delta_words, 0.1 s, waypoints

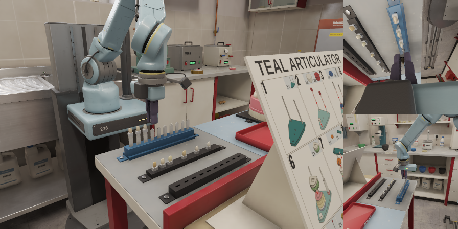R -47 192 549, -1 100 1, -61 -1 79, 7. Base. Camera 283, 0 32 95, 100 -1 0

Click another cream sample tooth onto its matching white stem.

R left 2 down 12 tipaway 0 close 7 B500500500
